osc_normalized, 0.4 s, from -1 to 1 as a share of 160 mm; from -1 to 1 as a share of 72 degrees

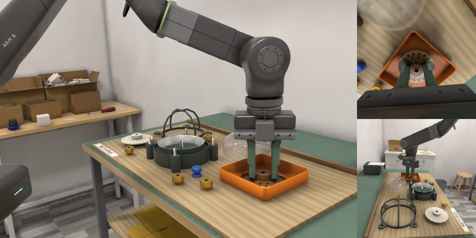R 723 11 30, 0 0 -100, 99 -11 0, 31. Camera 615 -608 298, -9 97 -24, 100 8 -5

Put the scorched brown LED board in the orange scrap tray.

[0.002, 0.000, 0.004, 0.000, 0.000, 0.000, 0.17]
